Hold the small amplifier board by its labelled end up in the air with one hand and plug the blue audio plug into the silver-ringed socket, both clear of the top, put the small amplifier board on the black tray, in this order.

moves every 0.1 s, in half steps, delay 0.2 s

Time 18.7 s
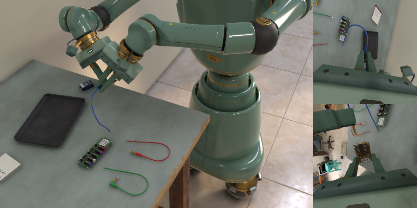C541 R459673473547578458415553504039e440664559 L453662452435575492429443541007e561626455

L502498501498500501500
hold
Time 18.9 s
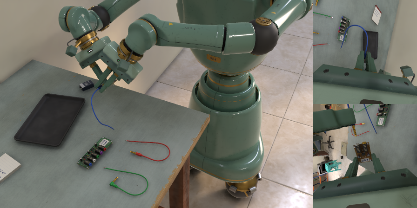C541 R459673473547578458415553504039e440664559 L453662452435575492429443541007e561626455

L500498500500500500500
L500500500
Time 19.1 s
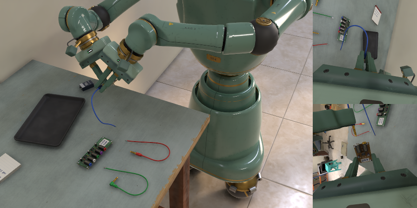C541 R459673473547578458415553504039e440664559 L453662452434575491429443542007e562626455

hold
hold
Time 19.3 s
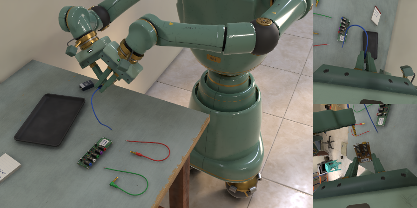C541 R459673473547578458415553504039e440664559 L453662451434575491429443542007e562626455

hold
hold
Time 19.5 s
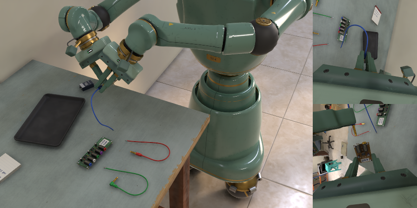C541 R459673473547578458415553504039e440664559 L453662451434575491429443542007e561626455

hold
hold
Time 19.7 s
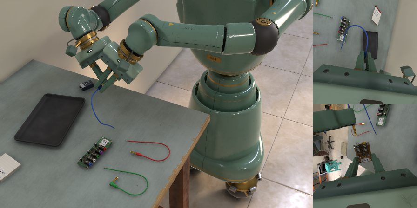C541 R459673473547578458415553504039e440664559 L453662451434575491429443542007e561626455

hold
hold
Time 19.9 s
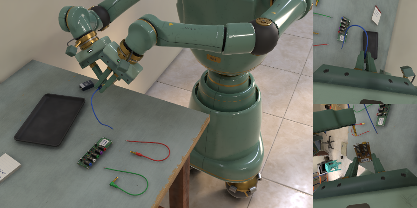C541 R459673473547578458415553504039e440664559 L453662451434575491429443542007e561626455

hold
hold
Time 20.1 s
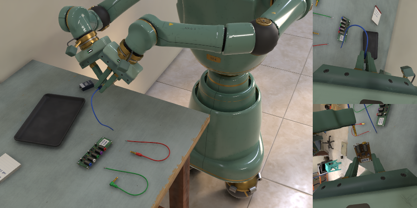C541 R459673473547578458415553504039e440664559 L453662451434575491429443542007e561626455

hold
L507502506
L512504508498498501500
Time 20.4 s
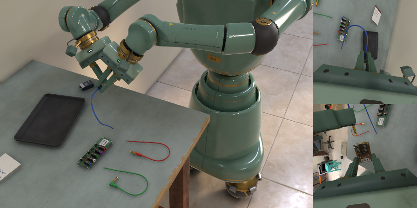C541 R459673473547578458415553504039e440664559 L453662451434575491429443542007e561626455

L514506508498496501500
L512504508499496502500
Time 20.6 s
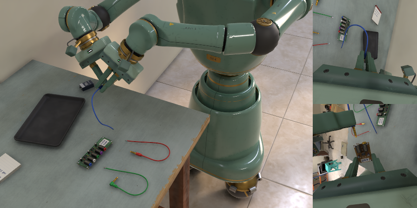C541 R459673473547578458415553504039e440664559 L454663452434575491429443542007e562626455

L507502506499498502500
hold
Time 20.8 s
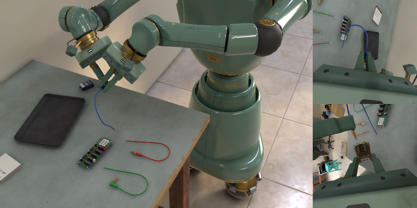C541 R459673473547578458415553504039e440664559 L455663453434574489429443541007e563626454

hold
hold
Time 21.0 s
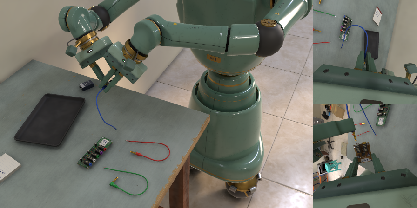C541 R459673473547578458415553504039e440664559 L456664453434574489429442541007e564626453

L501500504
L502502509502502499500
L504502509
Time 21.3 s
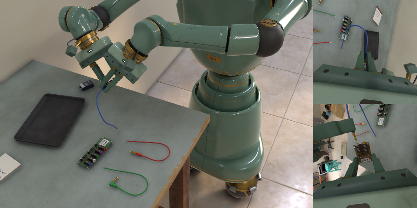C541 R459673473547578458415553504039e440664559 L456664453434574489429442541007e564627453

L504502509e500492500
L504502509
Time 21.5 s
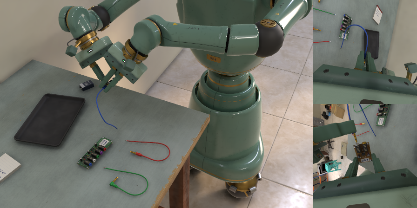C541 R459673473547578458415553504039e440664559 L456664454434574490429443541007e564627453

L504500509
hold
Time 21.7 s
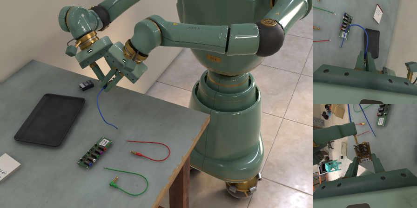C541 R459673473547578458415553504039e440664559 L456664455434574490429442541007e564626453

L501500502
hold
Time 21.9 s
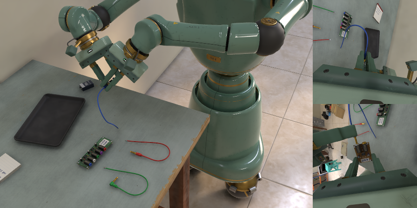C541 R459673473547578458415553504039e440664559 L456665456434574490429442541007e565626453

hold
hold
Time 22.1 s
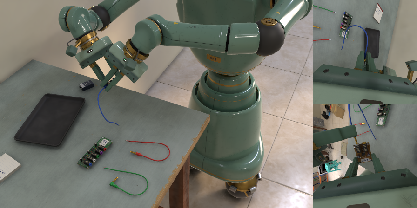C541 R459673473547578458415553504039e440664559 L456665456434574490429442541007e565626453

hold
hold
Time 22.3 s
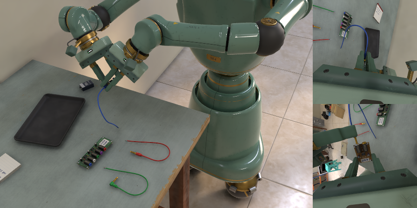C541 R459673473547578458415553504039e440664559 L456665456434574490429442541007e565626453

L502500507
L505504512
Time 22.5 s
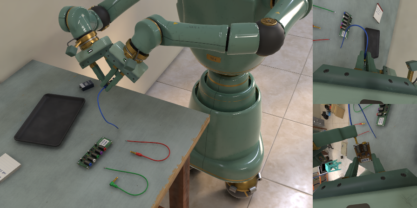C541 R459673473547578458415553504039e440664559 L456665456434574490429442541007e565626453

L506504516
L507506521
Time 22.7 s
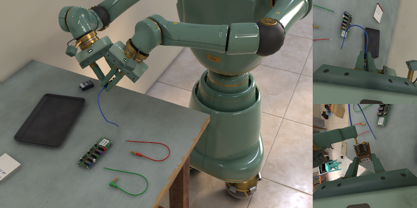C541 R459673473547578458415553504039e440664559 L457665456434574490429442541007e565626453

L505506520
L505506520
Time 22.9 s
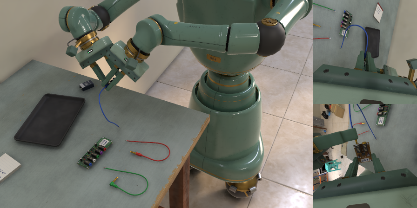C541 R459673473547578458415553504039e440664559 L457665458434574490429442541007e565626453

R499496498498502499500 L506506523
L505508524
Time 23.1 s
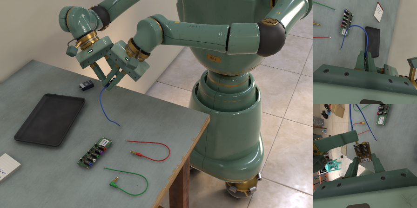C541 R460673473547578459415553504039e440664559 L457666458434574489429442540007e565626453

hold
L504504516
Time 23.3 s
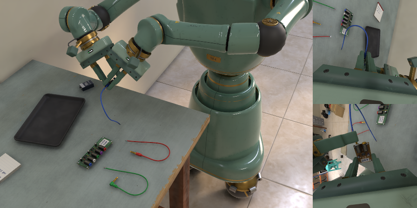C541 R460673474547578459416553504039e440664559 L458666459434574488429442540008e565626453

hold
hold
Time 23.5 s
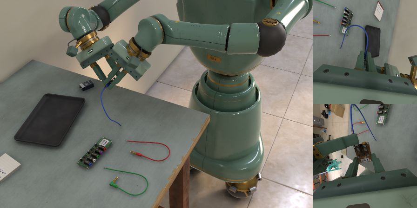C541 R460673474547578459416553504039e440664560 L458666460434574488429442540007e565626453

hold
hold
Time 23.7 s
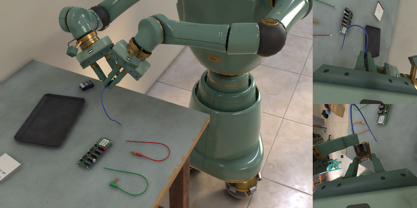C541 R460673474547578459416553504039e440664560 L458666460434574488429442540007e566626452

hold
hold
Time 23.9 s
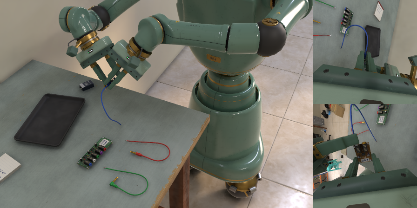C541 R460673474547578459416553504039e440664560 L458666460434574488429442540007e566626452

L500502508
L499500502
L499496496
L498496493
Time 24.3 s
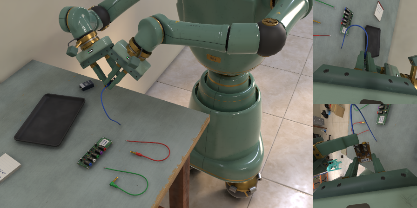C541 R460673473547578459416553504039e440664560 L458666460434574489429442540007e565626453

L500496494
hold
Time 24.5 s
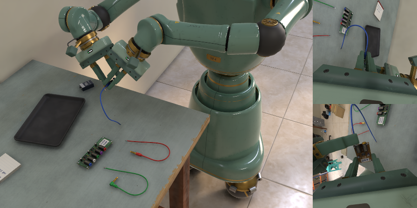C541 R459673473547578458416553504039e440664559 L458666459434574490429442541007e565626453

L501498496
hold
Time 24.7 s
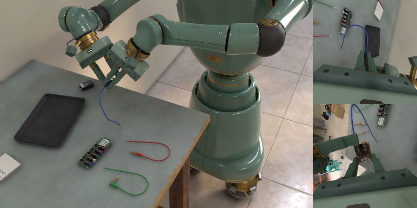C541 R459673473547578458416553504039e440664559 L457666459434574491429442541007e565626453

L501498496498498499529
hold
L502498501500500500500
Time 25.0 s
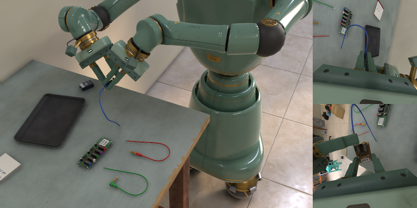C541 R459673472547577457416553505039e440664559 L457666459434574491429442541007e565626453

hold
R502500501
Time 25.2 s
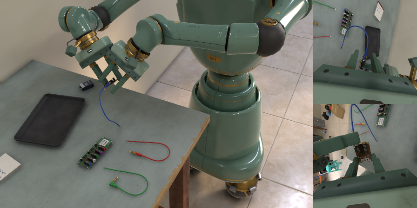C541 R459673473547577457416553504039e440664559 L457666458434575490429443541036e565626453

hold
hold
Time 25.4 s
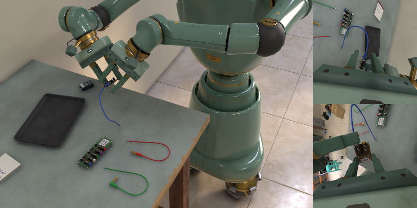C541 R459673473547577457416553504039e440664559 L457666459434575490429443541036e565626453

hold
L509486498
R498498501 L521472493502498501500
R485494502503500503500e497492495 L535462487508490502500
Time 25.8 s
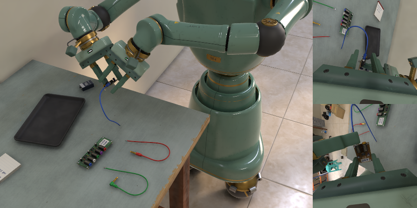C541 R459673473547577457416553504039e440664559 L457666459434575490429443541036e565626453

R466492503507500506500e492478491 L547462482518480503500
R437492503513502512500 L552472479528470504500
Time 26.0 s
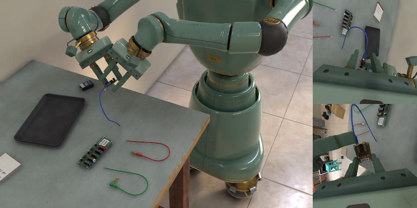C541 R459673473547577457416553504039e440664559 L459663458434575490429442540036e567624452

R410498503519502520500 L550484479536464506500
R386512505527504529500 L549492481540460507500
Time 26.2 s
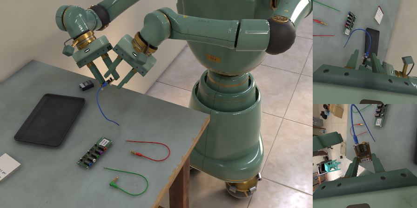C541 R456672473545579459415552505039e439662558 L464659456434574490427439532036e572622450

R380532505532506532500 L547496480540458507500
R383556508533508537500 L547494480538458507500
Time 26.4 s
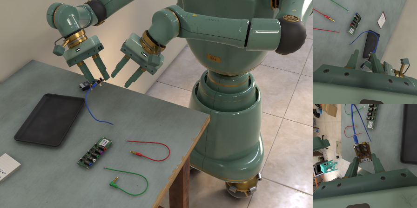C541 R446672473540585465412546510039e437655557 L469657454433574490425435514036e577622447

R395574509533508539500 L549494481538460507500
R414580509529508535500e519474456 L549494481538460507500
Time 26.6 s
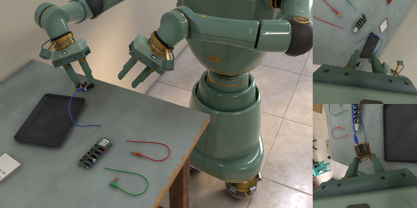C541 R434675474530592474408535516039e436647554 L474657452433573491427432493036e582622446

R436576506525506530500e523484457 L547496480538460507500
R457558504519504522500e525494465 L538496484532468505500
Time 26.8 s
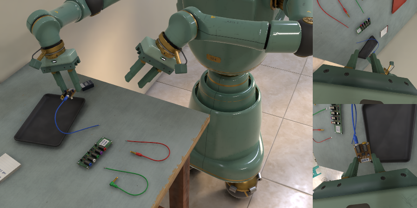C541 R422683475518597485405521522039e438643549 L479656449432573491431433473036e588622444

R474540503511502513500e517500476 L526496489522478502500
R487518501504502507500 L514496496512488501500
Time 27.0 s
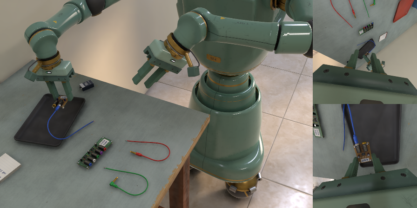C541 R415691476507600494404509526039e440641545 L484656447432573490438436454036e593622443

hold
hold
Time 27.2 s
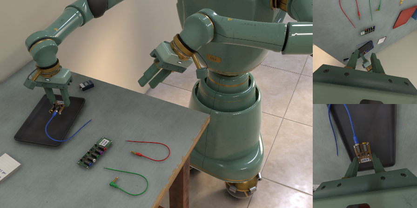C541 R411695477502600499404502527039e442641542 L487656446432573491444440443036e596622443

hold
hold
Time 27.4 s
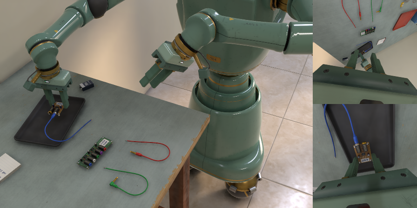C541 R411696477501600499404501528039e442641542 L488656446432572491445441441036e597622443

hold
R501512502
R502524501
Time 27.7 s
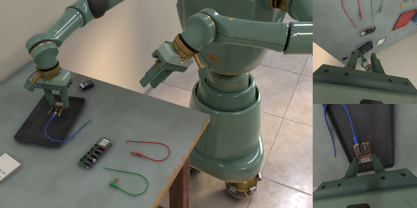C541 R411696477501600499404501528039e442641542 L488656446432573491445441441036e597622443

R502530501
R502530501
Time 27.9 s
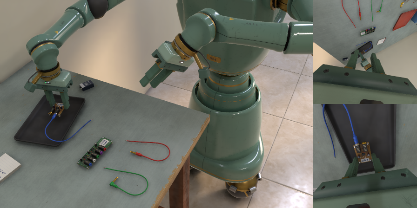C541 R411698477501600500404501528039e442641542 L488656446432573491445441441036e597622443

R502526501 L502498501
R500516500
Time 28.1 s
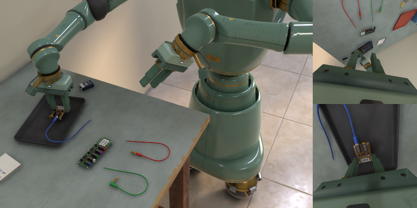C541 R411701477501600500404501528039e443643541 L488656446432573491445441441036e597622443

hold
hold
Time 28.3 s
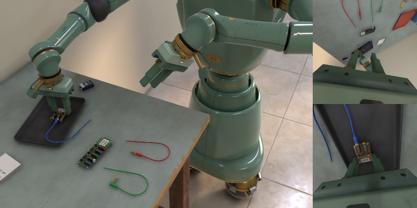C541 R411703477501600499404501528039e443644541 L488655446432573491445441441036e597622443

hold
hold
R502506501501500498523
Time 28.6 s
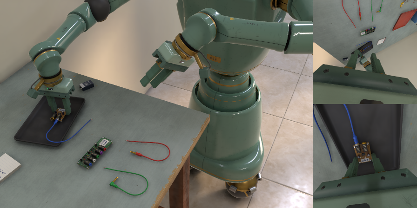C541 R411703477500600499404500528039e444644541 L488655446432573491445441441036e597622443

R502502501
R500500500
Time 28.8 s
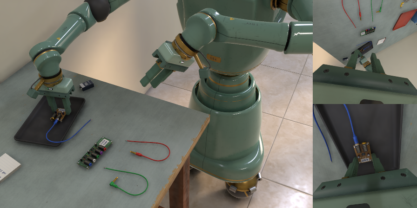C541 R411703477500600500404500528039e444644541 L488656446432573491445441441036e597622443

hold
hold
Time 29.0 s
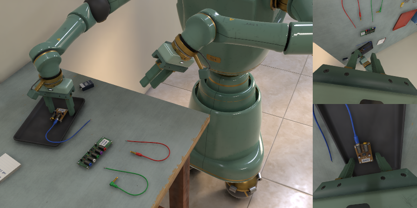C541 R411703477501600500404501528062e444644541 L488656445432573491445441441036e597622443

hold
R501488502
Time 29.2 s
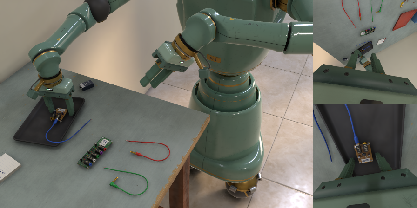C541 R411703477501600500404501528062e444644540 L488656446432573491445441441036e597622443

R501476502
R499458502499500502500
R500448500496500505500
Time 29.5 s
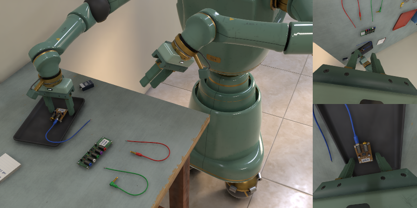C541 R411703477501600500404501528062e443644541 L488656445432573491445441441036e597622443

R501446502488500511500
R502452507479500517500
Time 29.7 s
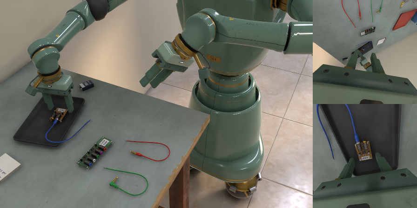C541 R411699477501600500404501528062e442642542 L488656446432573491445441441036e597622443

R504462509476500520500
R506468508474500519500
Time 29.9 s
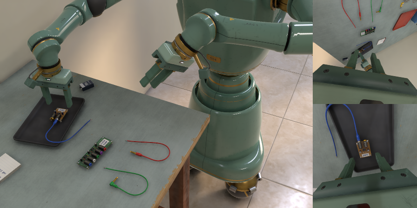C541 R411693477497600496404498528062e439641546 L488656445432573491445441441036e597622443

R507474506473500521500
R504474507473500521500
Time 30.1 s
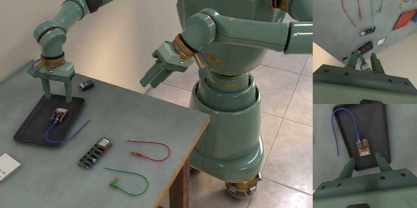C541 R411689478489599487404493528062e435641554 L488656446432573491445441441036e597622443

R505474510473500521500e482506557
R506474508473500521500e485502554
